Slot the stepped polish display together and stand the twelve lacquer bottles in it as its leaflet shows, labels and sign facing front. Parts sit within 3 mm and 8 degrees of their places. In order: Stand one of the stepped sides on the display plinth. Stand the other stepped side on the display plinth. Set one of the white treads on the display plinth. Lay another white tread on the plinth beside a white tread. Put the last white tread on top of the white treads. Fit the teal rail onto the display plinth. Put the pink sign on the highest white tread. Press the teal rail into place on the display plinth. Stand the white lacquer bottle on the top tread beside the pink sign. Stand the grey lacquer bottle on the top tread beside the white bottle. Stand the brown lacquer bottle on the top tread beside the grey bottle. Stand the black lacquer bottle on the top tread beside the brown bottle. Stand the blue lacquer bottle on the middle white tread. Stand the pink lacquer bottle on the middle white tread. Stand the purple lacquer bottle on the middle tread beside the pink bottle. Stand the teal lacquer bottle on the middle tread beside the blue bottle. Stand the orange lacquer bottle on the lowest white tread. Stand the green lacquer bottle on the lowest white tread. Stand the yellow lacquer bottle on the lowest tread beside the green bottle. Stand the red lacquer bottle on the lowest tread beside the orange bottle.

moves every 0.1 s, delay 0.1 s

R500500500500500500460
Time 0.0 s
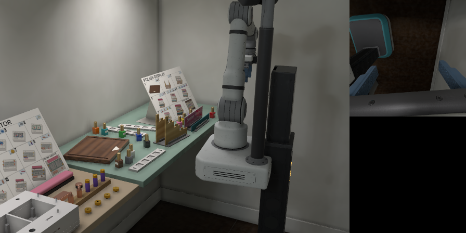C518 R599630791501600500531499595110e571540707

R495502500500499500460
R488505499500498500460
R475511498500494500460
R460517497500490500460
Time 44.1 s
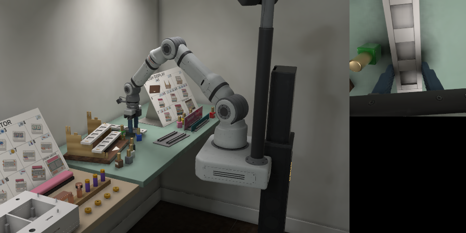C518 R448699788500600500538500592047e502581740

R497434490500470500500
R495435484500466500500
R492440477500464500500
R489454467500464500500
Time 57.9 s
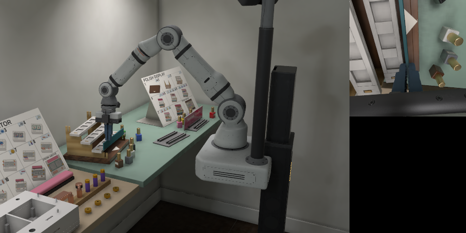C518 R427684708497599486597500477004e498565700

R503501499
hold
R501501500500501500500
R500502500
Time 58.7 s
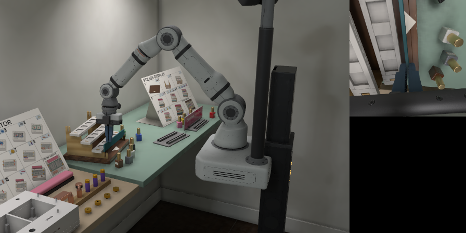C518 R427685707497599486597500476004e497565700

hold
R500503500
R499506500
R499506499
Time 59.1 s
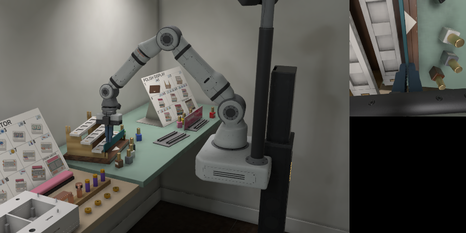C518 R427686707497599486597500476004e497565700

R500504499
R501504500
R500505500
hold
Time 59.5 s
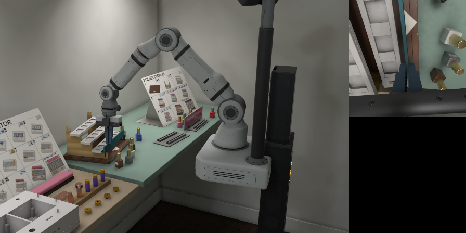C518 R427688707497599486597500477004e496566700

hold
R500503500
hold
R500501500
R500497500
R499496500
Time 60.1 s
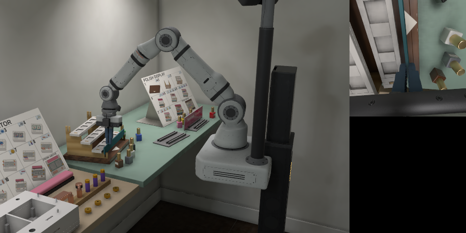C518 R427688707497599486597500477004e496566700

hold
hold
R500501500
R500502500
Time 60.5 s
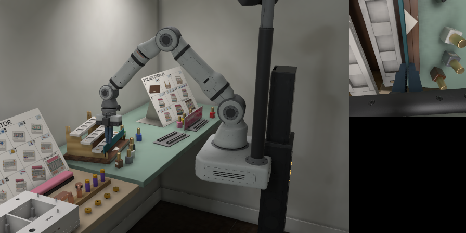C518 R427687707497599485597500476004e496566701

R500504500
R500504500
hold
hold
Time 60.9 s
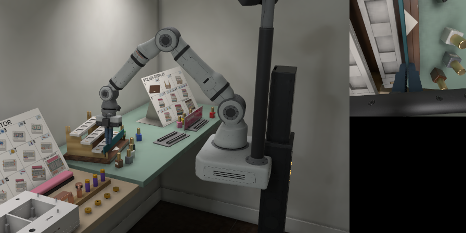C518 R427688707497599486597500476004e496567701

R500499500
R500496500
hold
R501497500
R501500500
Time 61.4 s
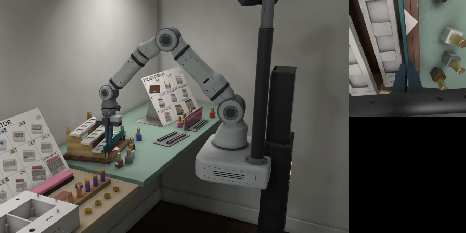C518 R427687707497599486597500476004e496566701

R500501500
R500503500
R500505500
hold
